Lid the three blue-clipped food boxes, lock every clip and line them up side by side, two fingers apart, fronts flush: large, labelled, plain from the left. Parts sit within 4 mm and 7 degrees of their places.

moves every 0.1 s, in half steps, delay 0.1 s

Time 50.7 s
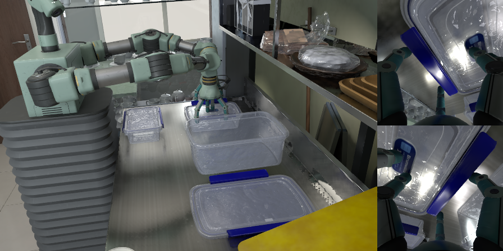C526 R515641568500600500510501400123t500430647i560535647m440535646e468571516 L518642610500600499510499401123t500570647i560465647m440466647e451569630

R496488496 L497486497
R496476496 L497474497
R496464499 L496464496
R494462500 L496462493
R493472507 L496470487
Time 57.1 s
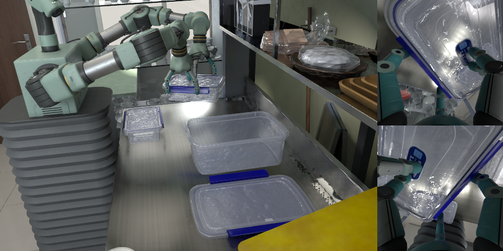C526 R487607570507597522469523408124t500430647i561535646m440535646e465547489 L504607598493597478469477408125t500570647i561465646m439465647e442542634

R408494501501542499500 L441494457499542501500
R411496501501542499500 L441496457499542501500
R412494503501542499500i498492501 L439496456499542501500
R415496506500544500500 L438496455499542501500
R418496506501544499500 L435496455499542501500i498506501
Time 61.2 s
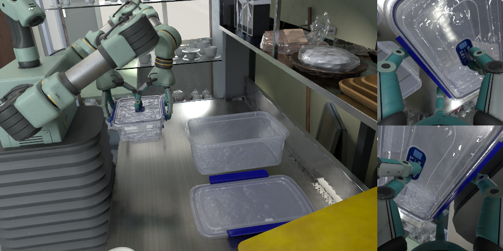C526 R433607514522597503403522488124t500430647i561535646m439535647e462534460 L466606512478597497403477489124t500570647i561465647m439465647e444531571

Li496510501
Rm504491501
Lm502510500
hold
hold
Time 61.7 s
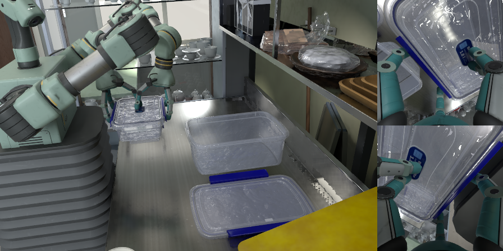C526 R433606514522597503403522488124t500430647i561535646m439535647e462534460 L466606511478597497403477489124t500570647i561465647m439465647e444531571

R506512497 L489514497
R506530497 L490532499500498503500
R506560497500498497500 L490560499
R507584499 L492584500501498501500m501509501
R506606497500498497500 L490606499501498501500
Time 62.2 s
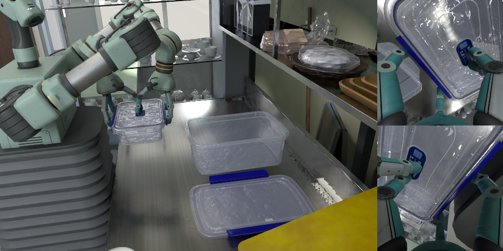C526 R433614514522597503403523488124t500430647i561535646m440535647e465540463 L466613511478597497403477488124t500570647i561465647m440465646e447537572

R507616496500498497500 L490618499501496501500
R506616494 L489618500
R506604494501498496500 L489606500m502509502e528566492
R504582496501498496500 L487584499501498501500
R504558496 L487560499
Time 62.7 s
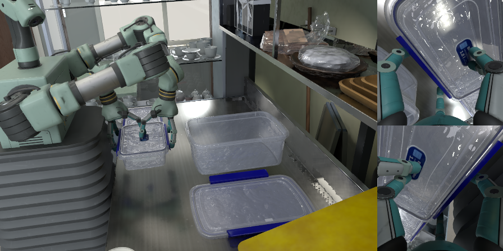C526 R433639513523597503404523486124t500430647i561535647m439535647e468557470 L466638511478597497403478487124t500570647i561465647m439465647e454551571

R506534497 L487536499
R506516500 L489518500
R507506501500500497500 Li496509501
hold
R508500500i497491501
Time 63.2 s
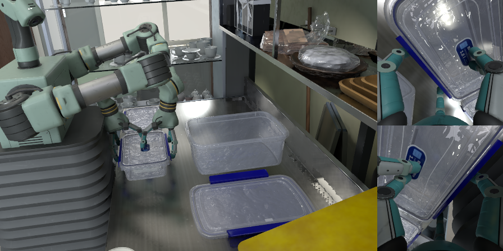C526 R433645513523597504404523486124t500430647i561534647m440534647e469561471 L466645511478598497403478486124t500570647i561465647m439465647e455554570

hold
Rm503493502 Lm502508500
R507500499 L490500499
R504500499 L493500499
R501500499i497492501 L496500499i496508501
R496500499m503493501 L501500501
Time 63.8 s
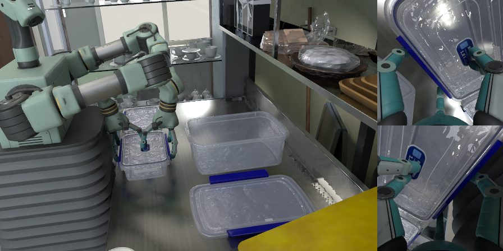C526 R432645513523597504404523486123t500430647i561533647m440534647e469561471 L467645511478598497403478486123t500570647i560466647m439467646e455554570

R492500497m503494501 L504500501
R489500497i497494501 L506498503i497506501m502505501
R492496497i497496501m503498500 L506494503i497503501
R493484499i498498501m502499500 L504484501i498502501m501502501
R496468499i499499500m500503499 L503468500m500501500
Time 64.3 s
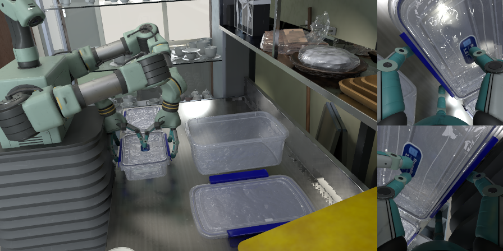C526 R431645513524597504404524486118t500430647i559528647m442529648e468561472 L468645512477597497404477486118t500570647i558471647m440472647e455555570

R497444497i501501500m497505499 L504444499i502495500m499495500
R500422497501500501500i501505499m497505499 L511422500i503494499m499493499
R506402494501500504500i502507499m498504499 L525404503500498500500i503494499
R511394489501500507500 L537394506501496499500
R523400477503502511500 L540400511504484496500
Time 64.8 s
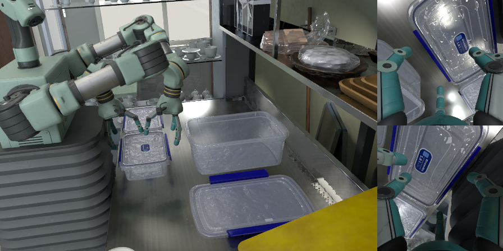C526 R432627512522597504403522486123t500430647i560534647m440535646e468549465 L473627513478597497404477485123t500570647i560466647m440466647e452544570

R534416463504506513500 L533414516506472492500
R551442444507512516500 L513442521509450486500e470454516
R562466427507516516500 L491466525511434480500
R569486414506518517500 L475484525516422479500
R569494408506520514500 L467492521516416479500
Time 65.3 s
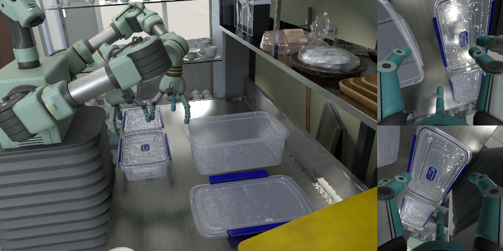C526 R443615499511599508401511496124t500430647i560535647m440535646e471547435 L476615518490600497416490447124t500570647i561465647m440465646e444533575

R567500405503524511500e492522353 L465496513513410484500
R562504404501528507500 L463498503509408489500
R557504404500530503500 L463498494506408494500
R554506404500530500500 L466498489503408497500
R551506404500530500500 L467498484500406500500e497488486
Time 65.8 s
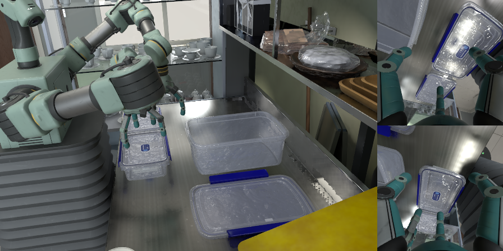C526 R458616477506599508402505517124t500430647i560535647m440535646e467551404 L468615518499600502471501404124t500570647i561465647m440465646e440527575

R551506404500530500500 L466498483500406500500
R551506404499530499500 L466498483500406500500
R552506405499530499500 L466498483500406500500
R554508410499530499500 L468500482500406500500
R555512417499530499500 L472502480500406500500
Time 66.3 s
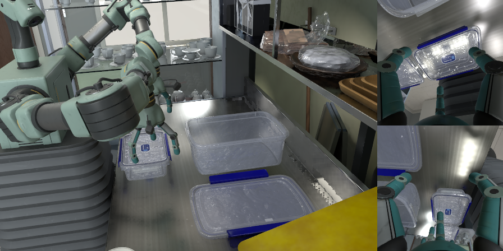C526 R470618455508599507408505540124t500430647i560535647m440535646e455556382 L461615514498600500543501410124t500570647i561465647m440465646e439524572

R564522434499524499500 L477510472500406500500e506494469
R574534452499520499500 L487518462500406500500e513498456
R588546475499514499500e513522507 L496530450500406500500e523506443
R596556489499510499500 L503538443497406500500e528512435
R602562500499506499500 L506542438499406499500e531516429
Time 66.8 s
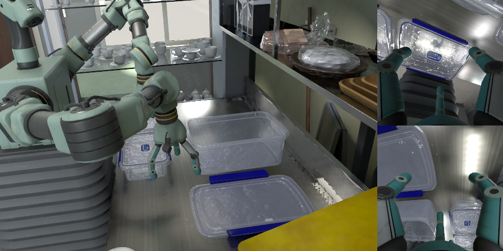C526 R486625444509599505415505553124t500430647i560535647m440535646e452561376 L459619506498600500590501456124t500570647i561465647m440465646e440523565

R600564504499506499500 L506542438499406499500e528520427
R599562506500508497500 L506538438500406500500e526520427
R593560506500508497500 L504534442500408500500
R583552507501508499500 L504524451499414499500
R571544509500508500500 L503518460499422499500
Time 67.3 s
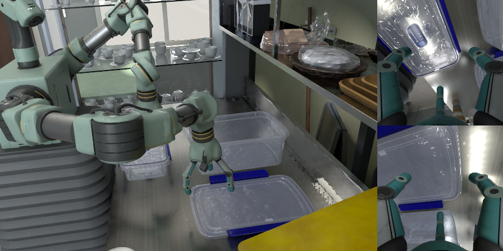C526 R511642444509600504419505558124t500430647i560535647m440535646e462570387 L461629490499600499594501534124t500570647i561465647m440465646e446527545

R549530510500506497500 L501508473499438499500
R531518509500504497500 L500502486500456500500
R514506506500502497500 L497498494
L496498499500492500500
L497498500
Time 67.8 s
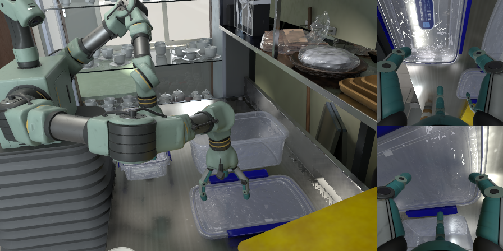C526 R519646445509599504421505561124t500430647i560535647m440535646e465573392 L461631486500600499579501562124t500570647i561465647m440465646e446527540

hold
hold
R497510503
R496524504
R496538504
R493540504
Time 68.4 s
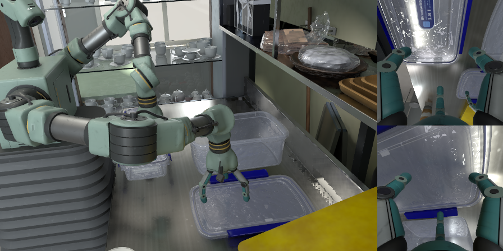C526 R518649445510599504421505561124t500430647i560535647m440535646e466574393 L461631486500600498579501562124t500570647i561465647m440465646e446527540

R486530503
R475514500
R462504496
R448498493
R431498490
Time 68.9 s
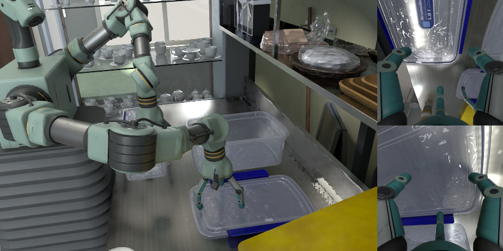C526 R513655445510599504421505561123t500430647i559534647m440535646e464578390 L462631486500600498579501562124t500570647i561465647m440465646e446527540

R415500489
R408500487
R405500487i503503499
R405500487i504504499
R405500487i505505499
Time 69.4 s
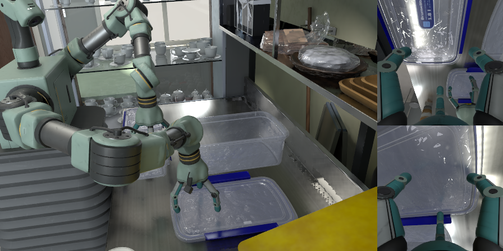C526 R493655442510599504421506560122t500430647i558533647m440535646e457578379 L461631486500600498579501562124t500570647i561465647m440465646e447527540

R405500487i505505499e472502463
R407500486i505505499e470500467
R408500487i504503499e472502469
R412500489e473502470
R422500490e476506476
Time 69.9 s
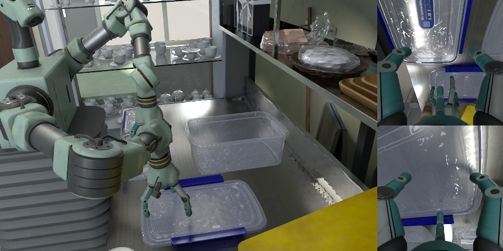C526 R475655439510599504421505561125t500430647i562536646m440535646e451578373 L461631486500600498579501562124t500570647i561465647m440465646e447527540

R438498491500498500500
R452498494i501501500
R466496497
R483490500i500500501
R497478500
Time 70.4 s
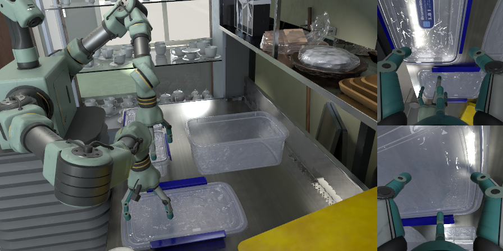C526 R463655438510599504420505560126t500430647i563537646m440535646e447579369 L461631486500600498579501562124t500570647i561465647m440465646e446527540

R508460494500498500500i499499500 L501498496
R516448482499496501500i498498500 L506498486
R530454453499488504500 L514500463
R544468425499482507500i499499500 L524504442
R554480404497478508500 L534506427
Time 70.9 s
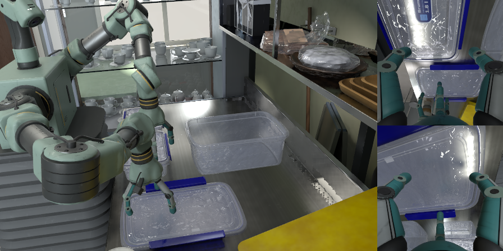C526 R468646430507600504416504555124t500430647i561535647m440535646e440574363 L464631481500600498579501562124t500570647i561465647m440465646e448530535

R555484397496476507500 L538508422499500499500e518546439
R551488404496476507500 L535514428e523556449
R544492417496478507500 L528524441e526566460
R533500442496484504500 L517546463e531578477
R521508462497490503500 L507564484e533584493
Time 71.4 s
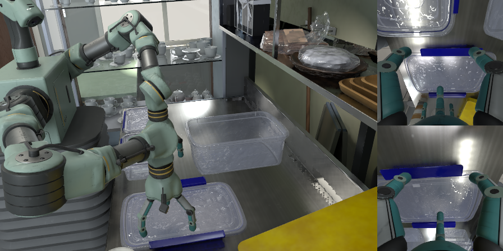C526 R478645410501600503409500541124t500430647i561535647m440535646e432572358 L472635466500600498579501562124t500570647i561465647m440465646e451539526

R511510480 L500566497e528576500
R506508489 L499552501e520560500
R500504494499498499500 L497528500e511536500
L496510501
R497498500
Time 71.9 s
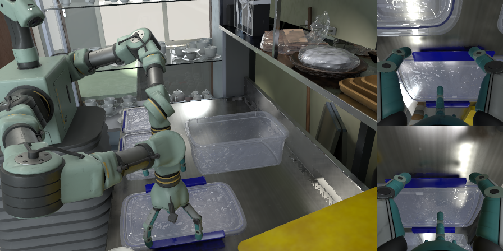C526 R481647406500600502407499537124t500430647i561535647m440535646e431573357 L472647464500600498579501562124t500570647i561465647m440465646e457553525

L497498503
hold
hold
R500504503 L499504504
R501512504 L500512506501498499500
R503522506499498501500 L500524506
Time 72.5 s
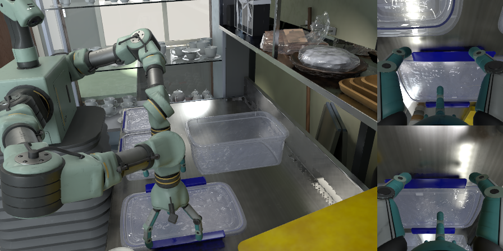C526 R481648406500600502407500537124t500430647i561535647m440535646e431573357 L472648465500600498579501562124t500570647i561465647m440465646e457553525

R504528507 L501530504e508536497
R503530506 L500532503e510542501
R500528503 L500528503e510542504
R499522501 L497522503
R496514501 L496516501
